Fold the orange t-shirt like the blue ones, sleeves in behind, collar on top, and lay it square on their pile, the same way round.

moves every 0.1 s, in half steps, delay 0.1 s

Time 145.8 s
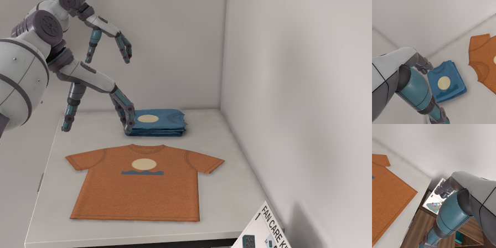C523 R454619513500600500599500516119t521486652i530630654m506630655e405609404 L432626686500600499401500485119t522514652i530370654m506370654e321643706

hold
R504502502t500503501i500497501m500496500 L504502496t500497501i500503501m500504500
R508506506t500507501i500493501m500493500 L513506488t500493501i500507501m500507500
R513510509t500510501i500490501m500490500 L520508483t500490501i500510501m500510500
R517512511t500511500i500490500m500489500 L525510481t500489500i500510500m500511500
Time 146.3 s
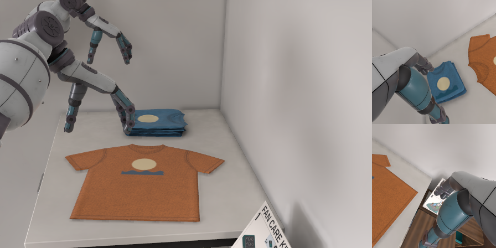C523 R455620513500600500599500516112t521492653i530624655m506625654e405609404 L434627684500600499401500485112t522509653i530376655m506375654e322643706

R519514512500502500500t500510500i500490500m500489500 L528510480500502500500t500490500i500510500m500511500
R520518514t500510500i500490500m500489500 L530512477t500490500i500510500m500511500
R523520516500502500500t500511500i500490500m500489500 L534514472t500489500i500510500m500511500
R527524518t500511500i500490500m500489500 L540518469500502500500t500489500i500510500m500511500
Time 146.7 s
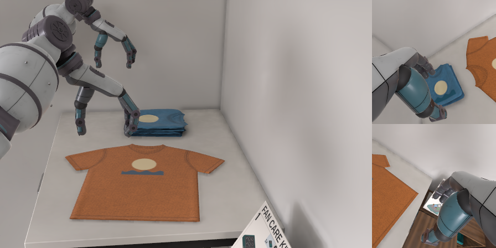C523 R459623516500600500599500515086t521505653i530610655m506611654e407610406 L440629680500600499401500485086t522496653i530389655m506389654e328646705

R532526521500502500500t500511500i500489500m500489500 L546522463t500489500i500511500m500511500
R536530522t500504500i500498500m500499500 L552526459500502500500t500496500i500502500m500501500
R538536526501502498500t501514499i500492499m500496499 L556530455501502498500t500485499i500508499m500504499
R540540527501504498500t499500500i500499500m500498500 L560532452501502498500t499500500i500502500m500502500
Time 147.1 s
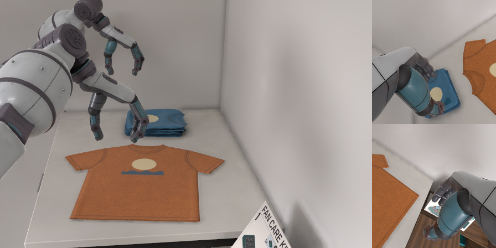C523 R465629520499600500599501514066t522515653i530601655m506602655e411612410 L450633672500600499401500487066t522485653i530399655m506398654e338649702

R544544529t499500500m500499500 L564536449500504500500t499500500m500501500
R546546530500504500500t500497500i500501500m500499500e521512524 L566540448500504500500t500504500i500499500m500501500
R546552530m500499500 L568546449m500501500
R546554530501504498500 L566548448501504498500e549518473
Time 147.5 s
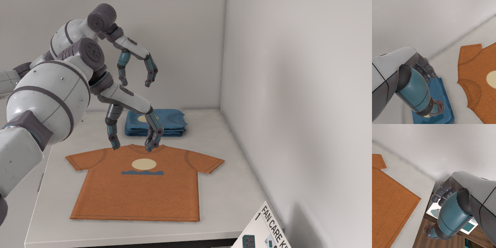C523 R474638527499600500599501511061t521518653i530599655m506600654e416615416 L463641661499600499401499489061t521482653i530402655m506400654e350653697

R546558530501504498500 L565550447
R545560527501504498500 L565550452501504498500
R541562525501504498500 L560554456500504500500
R540564522501504498500 L556558459500504500500
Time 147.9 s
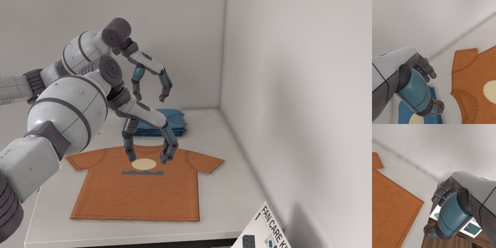C523 R484650533499600500600501509060t522518653i530598654m506599654e421620422 L477652651500600500400500492060t521482653i530402654m506401654e361657690

R536562522501504498500 L549558464499504497500
R532562521501504498500 L545558469499504497500
R528560516498504499500 L538556474501504498500
R524558514e509518513 L534554477
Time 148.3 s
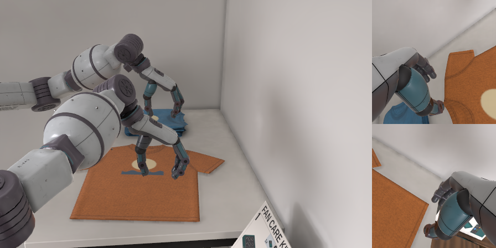C523 R491663537499600500600501506060t522518653i530598654m506598654e424626427 L487664644500600500400500494060t521482653i530402654m506401654e368663685

R520554510501504498500 L529552483501504498500
R516552508501504498500 L523550485
R514546507 L520546488
R513544506500502500500 L515542492500502500500
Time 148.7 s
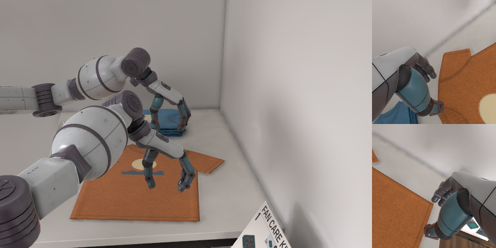C523 R495674539500600500600500503060t522518653i530598654m506598654e426630430 L493674640500600500400500497060t521483653i530402654m506401654e371668681

R511540505 L512538495
R507534504500502500500 L509534496e496508500
R506530501 L506530496
R504524500 L505524498
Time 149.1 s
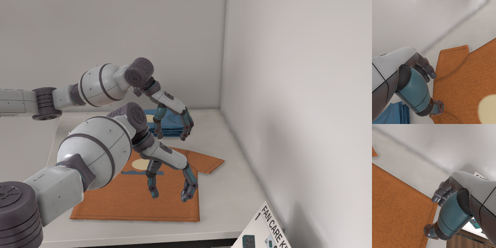C523 R497682540499600500600501502060t522518653i530598654m506598654e427634432 L495682639500600500400500498060t521482653i530402654m506401654e371671680

R502522501 L504522500
R502518501 L504518500
R504518502 L503514499
R503516499 L503514499
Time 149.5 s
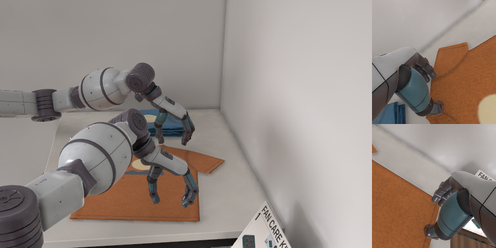C523 R498686541500600500600500502060t522518653i530598654m506598654e427636432 L496686639500600500400500498060t521483653i530402654m506402654e370672680

R503510499 L502510501
L500506500
R500500500
hold
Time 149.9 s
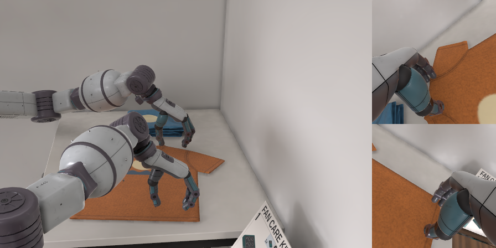C523 R498688540500600500600500502060t522518653i530598654m506598654e427637432 L496688639500600500400500498060t521483653i530402654m506402654e370673680

hold
L500500500500502500500e496486509
Le493466519
Le489450526
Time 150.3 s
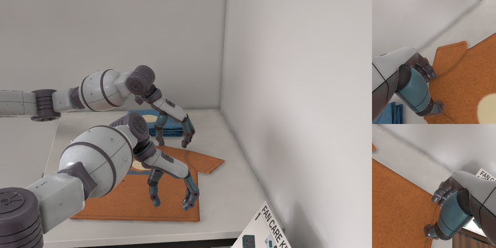C523 R498688540500600500600500502060t522518653i530598654m506598654e427637432 L496688639500600500400500499060t521483653i530402654m506402654e370673680

Le489446526
Le491446522
Le489446521
Le491446518
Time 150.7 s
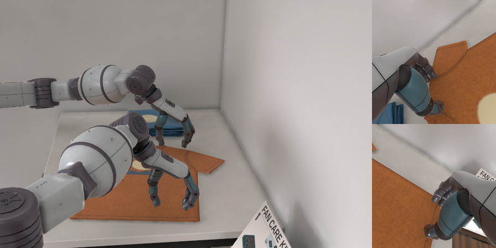C523 R498688540500600500600500502060t522518653i530598654m506598654e427637432 L496688639500600501400500499060t521483653i530402654m506402654e368662685

Le492448516
Le494448513
Le495450511
Le496448509
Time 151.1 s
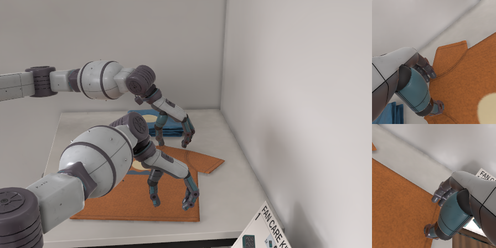C523 R498688540500600500600500502060t522518653i530598654m506598654e427637432 L496688639500600501400500498060t521483653i530402654m506402654e367651688

Le496452507
L500500500
Le499486502
hold
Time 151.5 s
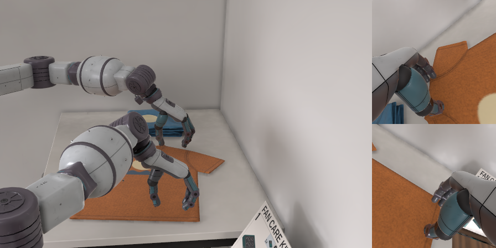C523 R498688540500600500600500502060t522518653i530598654m506598654e427637432 L496688639500600500400500499060t521483653i530402654m506402654e366642689

hold
hold
R500502500 L500502500
R500506500501500498500 L501504498
R500510500 L499510497
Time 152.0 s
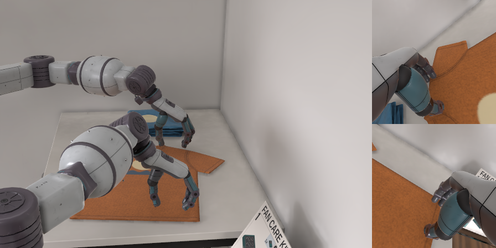C523 R498688540500600500600500502060t522518653i530598654m506598654e427637432 L496688639500600500400500499060t521483653i530402654m506402654e366641690

R500514500 L500514496499500497500
R500516500499500497500 L500518496
R499520502 L499520497
R500518500 L499518497501500498500
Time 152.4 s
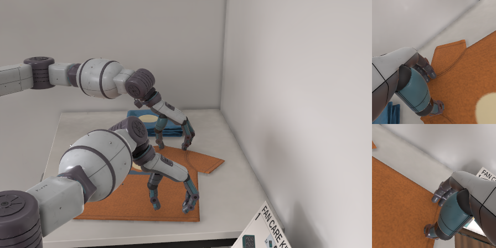C523 R498691541502600500600498502060t522518653i530598654m506598654e427639432 L496691638501600500400501498060t521483653i530402654m506402654e366643690

R500518500501500498500 L500516496
R500512500 L500512496
R498508499 L499508497
hold
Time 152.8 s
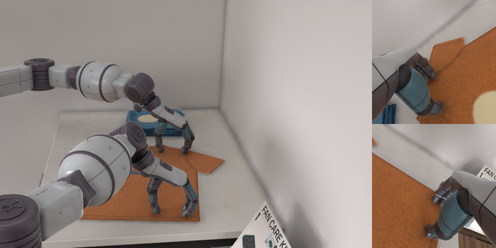C523 R498694541502600500600498502060t522518653i530598654m506598654e427641431 L496694638502600500400502498060t521483653i530402654m506402654e365644690

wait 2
Rt499499500
Rt499499501
R500502500 L500504500t500500501
R500506500 L500506500
Rt499499500 L500508500
R502508501t499498500
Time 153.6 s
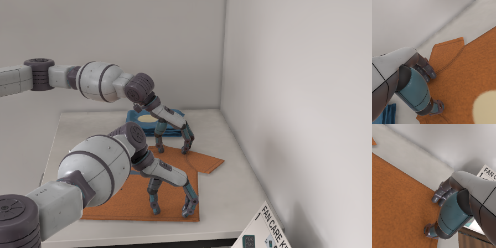C523 R498694540502600500600498502059t521519654i530598654m506598654e427641431 L496694638502600500400502498060t521482654i530402654m506402654e365644690

R502508501
hold
Rt500498500 Lt501501500
R500506500t501500500 L500508500t501500499
R497506501t501505499i500497500m500498500 L498506499t501494499i500503500m500501500
R496506500t501514498i500491499m500496499 L496506500t501486498i500509499m500504499
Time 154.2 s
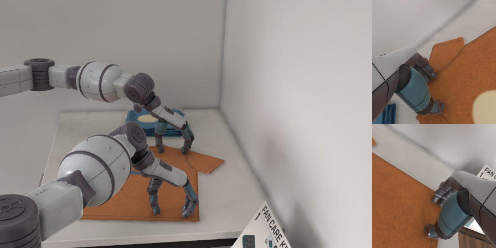C523 R498694541502600500600498502059t521519653i530598654m506598654e427641431 L496694638501600500400501498060t521482653i530402654m506401654e366645690

R496504500t502523496i500485498m500492499 L496504500t502476496i500515498m500508498
R496504500t502530494i500481497m500489498 L496504500t502470494i500519497m500511498
R496502500t502521495i500485497m500490498 L497504501t502478495i500515497m500510499
R496500500t501511498m500491499 L495500502t501489498i500510499m500508500
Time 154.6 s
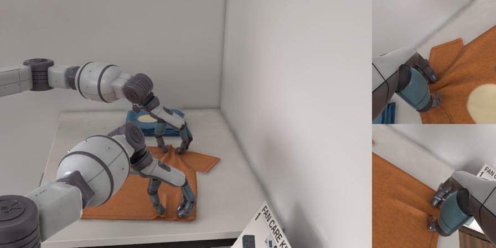C523 R497695541502600500600498502026t523540650i530584653m506591653e427641431 L495695637502600500400502498026t523459650i530416653m506409652e365645690

R496500500t499499501i500498500 Lt500501501i500503500m500505500
R494500499t499495503i500501502m500498501 L494500499t499504502i500500501m500503501
R494500499t498489503i500506502m500502501 L494502499t499511503i500495501m500499501
R496500500t499486504i500507503m500502502 Lt498515504i500493502m500498502
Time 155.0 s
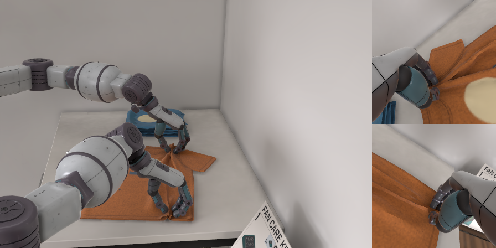C523 R496695540502600500600498502011t523548649i530576652m506582652e427641430 L494695638502600500400502498010t523452649i530424652m506418652e364645691

R495500502t499486503i500507502m500502502 L496500500t499515504i500492503
R496500500t499493502i500502501m500499501 L496502500t499507502i500497502m500501501
R496502500t499496501m500498500 L495504502t500499500i500499500m499500500
R496502500t500501501i500497500m500497500 L495504502t501490499i500504499m500502500
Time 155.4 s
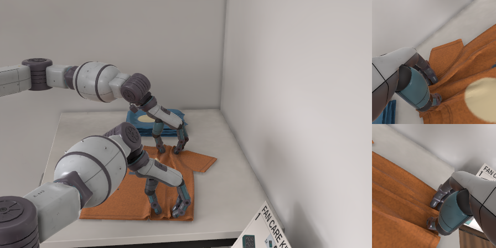C523 R494695541503600500600497502029t522535653i530583654m506584655e426641430 L493694637502600500400502498029t521466653i530417655m506416654e363645691

R496502500t500503500i500499500m500499500 L495504502t501485497i500508498m500504499
R496502500t501512497i500493498m500497499 L496504500t502479494i500513497m500507498e496494503
R496502500t502522493i500486496m500493497 L496502500t502478492i500515495m500509497
R496502500t503528490i500482494m500490496 L494500499t502482493i500513496m500508498
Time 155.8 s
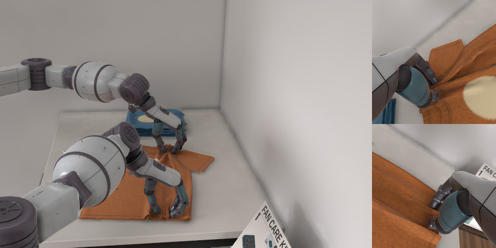C523 R493695540502600500600498502022t522538652i530580654m506582654e426641430 L492695638502600500400502498008t523451650i530425653m506420653e362644692

R494502499 L493500501
R493500501i500489496m500495499 Lt501485494i499513496m500505499
Rt501515494m500496500 L496500500t501484493i499514495m501505498
R496500500t501516494i499487496 L496502500t502483493i499515495m501506498
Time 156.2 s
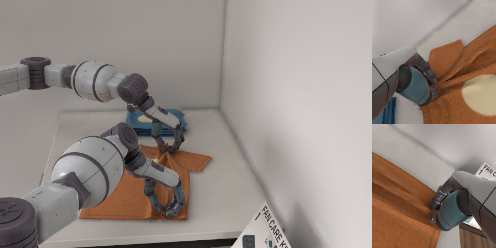C523 R492695540502600500600498502000t523553648i530572652m506573651e426641429 L491695638502600500400502498000t523447649i530426653m506425652e361644692

R496500500i499486496m500496500 L494502499t502482493i500516495
R494500499t502517493i499485495m500496499 Lm500506498
R496500500t502518493i499484495m500496499 L496502500t502481492i500517494m500506498
Rt502519492i499483494m500496499 Lt502480492i500518493m500507498
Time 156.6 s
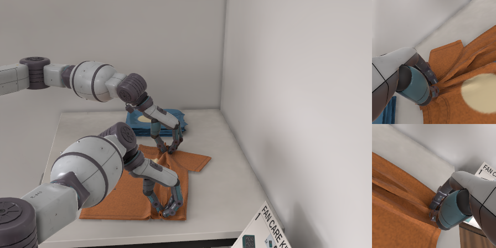C523 R491695540503600500600497502000t523554649i530572653m506570651e426641429 L490695637502600500400502498000t523446650i529426654m506427652e360644693

Rm500496499
Rt502520491i500482493m501495498
Lt502479491i500519493m500507497
Rt503521491
Li499520493m500508497
hold
Lt501478490
Ri500481493 L500504500500500500500i499520492m501507497
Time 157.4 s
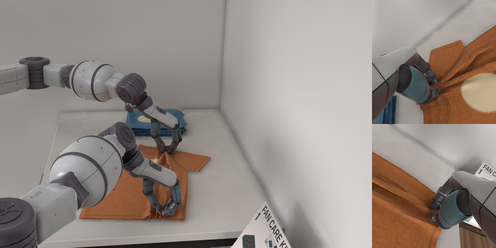C523 R491695540502600500600498502000t523554650i529572654m507568652e426641429 L489694637502600500400502498000t523447651i530426654m506429653e360644693

hold
R500500500 L499502502
R497496501t502522490m500495498 L497498501m500507497
R497492501 L497492501
R497488501 L497488501
R496486500 L496486500
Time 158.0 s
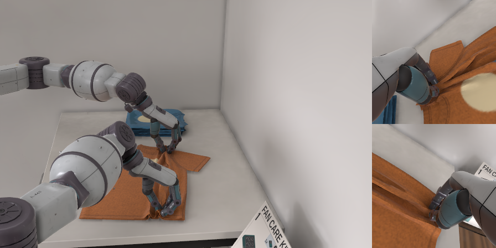C523 R491694541502600500600498502000t523553650i530571654m506568652e426641429 L489694637502600500400502498000t523447651i528426654m506429653e360644693

R494484499m500495498 L494484499
R494482499 L493482501
R494478499i499481492 L493478501
R491476500499500502500 L493476501
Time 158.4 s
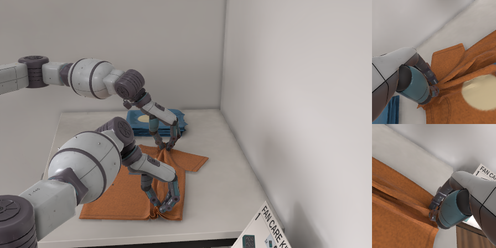C523 R490691540503600500600497502000t523553650i530571654m506567652e426639429 L488691637502600500400502498000t523447651i528426654m506430653e359643694

R488472501 L491472500
R487470500e499478497 L487468500
R485466499 L485466499499500502500e490480506
R483462498 L483464498
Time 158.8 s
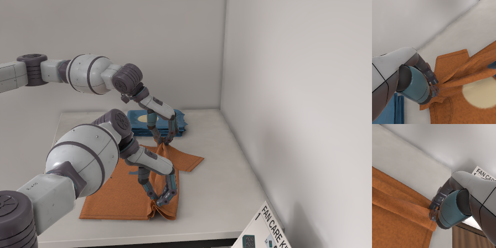C523 R487685540502600500600498502000t522553650i529571654m506567652e426636428 L486685638502600500400502498000t523447651i528426654m506430653e358641694

R480460499 L482460500
R479460501 L478460500
R477460502499500502500 L475458501
R472458502 L473456500
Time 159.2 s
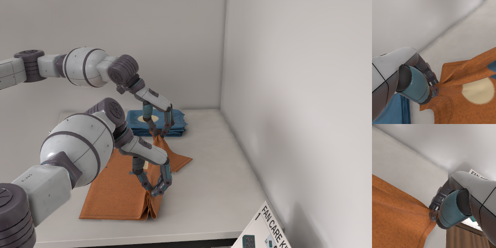C523 R484677540502600500600498502000t522553650i529571654m506567652e425632427 L482677637502600500400502498000t523447651i528426654m506430653e355638696

R469456500 L470458501
R469458500 L469458500501500503500
R467460499 L466460501
R466460501501500503500 L465462498e480478508
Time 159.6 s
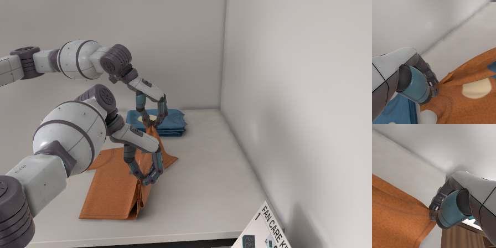C523 R477669540502600500600498502000t522553650i529571654m506567652e425628427 L476669637501600500400501498000t523447651i528426654m506430653e352635697

R464464500 L464464500499500502500
R464466500 L464464500
R464468500 L464468500
R466470501 L467472499
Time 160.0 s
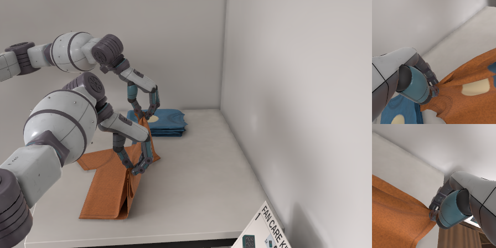C523 R470661540501600500600499502000t522553650i529571654m506567652e424624426 L468661637501600500400501498000t523447651i528426654m506430653e347632699

R467474499499500502500 L469474500
R470478498 L469476500
R470478501 L471480499
R475482501 L473482500
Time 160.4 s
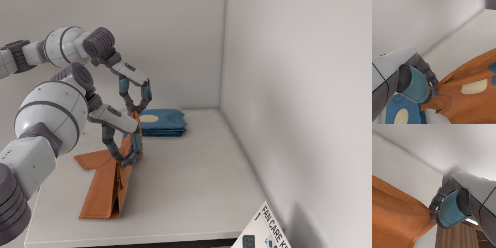C523 R463655540500600500600500502000t522553650i529571654m506567652e423621425 L461655637501600500400501498000t523447651i528426654m506430653e343630701

R478484500 L477486502
R479488501 L479488501
R482490500 L483488498499500502500
R485492499 L485490499
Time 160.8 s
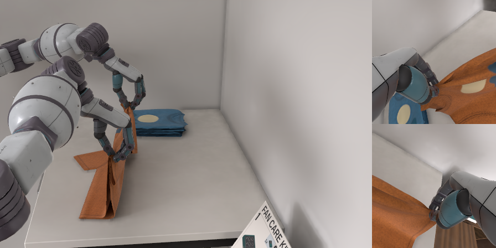C523 R458652540500600500600500502000t522553650i529571654m506567652e423619425 L456652637501600500400501498000t523447651i528426654m506430653e339630702

R487492500 L487492500
R488492501 L488494501
R490494502 L490494502
R493496501e498490499 L493496501
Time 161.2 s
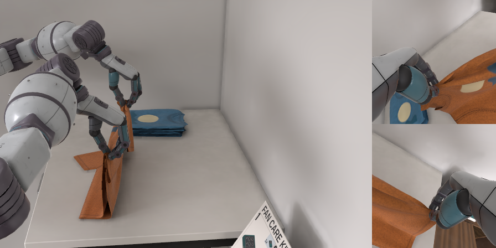C523 R455650540500600500600500502000t522553650i529571654m506567652e423618425 L453650637500600500400500498000t523447651i528426654m506430653e338629702

Le497496501
hold
R501500498
hold
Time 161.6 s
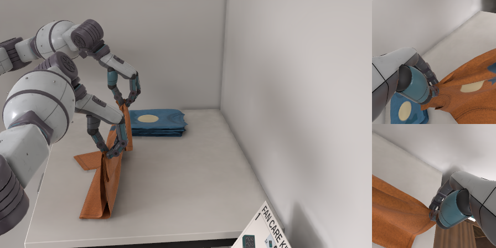C523 R454650540500600500600500502000t522553650i529571654m506567652e422616425 L453650637500600500400500498000t523447651i528426654m506430653e337629703

hold
hold
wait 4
R502504501499500502500 L503504499
R506510501501500503500 L504510500501500503500
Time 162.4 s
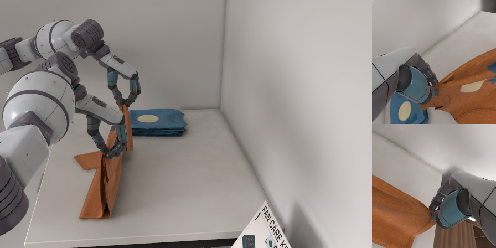C523 R454650540500600500600500502000t522553650i529571654m506567652e422617425 L453650637500600500400500498000t523447651i528426654m506430653e337629703

R509514500501500503500 L509514500
R510514498500500504500 L511514501500500504500
R510514498500500504500 L511512501500500504500
R511514501500500504500 L511514501500500504500
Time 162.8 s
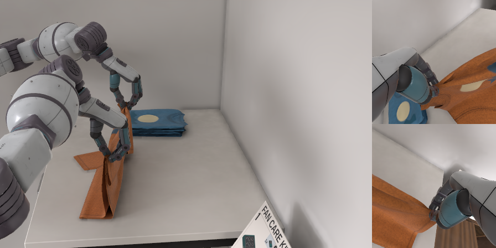C523 R456653540497600500600503502000t522553650i529571654m506567652e423618425 L454653637497600500400497498000t523447651i528426654m506430653e339629702

R513514500500500504500 L512514499500500504500
R515516501499500506500 L516516499499500506500
R518516500501500507500 L518516500501500507500
R522516500501500507500 L522518500500500509500
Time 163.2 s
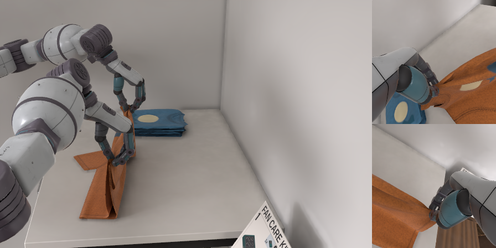C523 R458656540493600500600507502000t522553650i529571654m506567652e423620426 L457656637493600500400493498000t523447651i528426654m506430653e342630701

R527516500500500509500 L527516500500500509500
R529516501499500511500 L530516499499500511500e534494486
R534516499500500513500 L533516501501500512500
R538518499500500513500 L538516501500500513500
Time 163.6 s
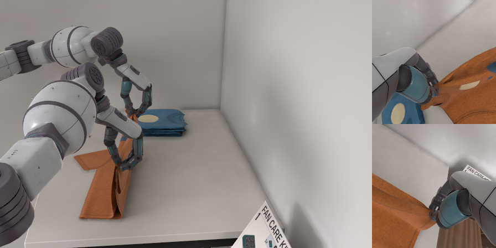C523 R464659540486599499599514502000t522553650i529571654m506567652e424622427 L462659637486599499401486498000t523447651i528426654m506430653e348630699

R540520500500502513500 L540520500502500514500
R542522501500502513500 L542522501502500514500t502477490
R543522499501500516500 L545522500501500516500
R545522500501500516500 L545522500499500515500i501521492
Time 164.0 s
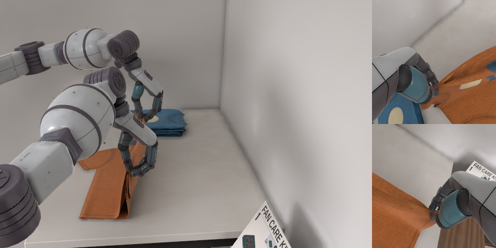C523 R472663540475597499597525501000t522553650i529571654m506567652e426625430 L470663637476597500403476498000t523446651i528426654m506430653e359630694

R545524500501500516500 L546524498501500516500m501507497e556498465
R547526501501500516500 L547528501501500516500e557492462
R547528499501500516500 L547528501500500518500
R547530499501500516500 L547530501501500516500t501476489
